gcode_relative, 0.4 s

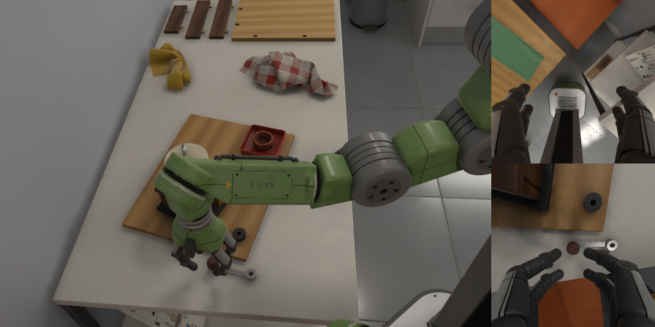R 498 -420 63, 0 0 -100, -61 79 0, 32, tips 19 -25 146, 18 24 146, -18 24 146, -18 -24 146. L 512 -57 146, 0 0 -100, 0 -100 0, 126, tips 18 74 147, 18 -74 147, -18 -74 147, -18 74 147. Base. Camera 644 -6 832, -35 -56 -76, -80 59 -7

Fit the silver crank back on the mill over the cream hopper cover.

T1 G91 G1 X0.6 Y0.9 Z-4.0 A0.0 B0.0 C0.3 S35.7
